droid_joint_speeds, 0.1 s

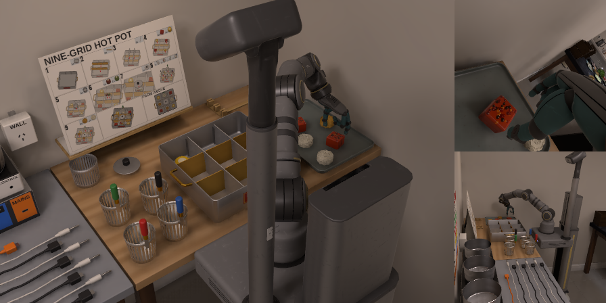R joints 38 51 -17 64 -21 82 118, 313 -427 83, 0 0 -100, -95 -30 0, 39, tips 13 4 104, 12 75 106, 5 37 62. Torso joints 519. Base. Camera -649 624 1109, 65 -44 -62, -58 -81 -3

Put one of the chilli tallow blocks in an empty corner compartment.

[0.15, 0.51, 0.02, -0.67, 0.12, 0.21, 0.05, 0.51, 0.000, 0.000, 0.000, 0.000, 0.000, 0.000, 0.000, 0.000, 0.000, 0.000, 0.000, 0.000, 0.00]
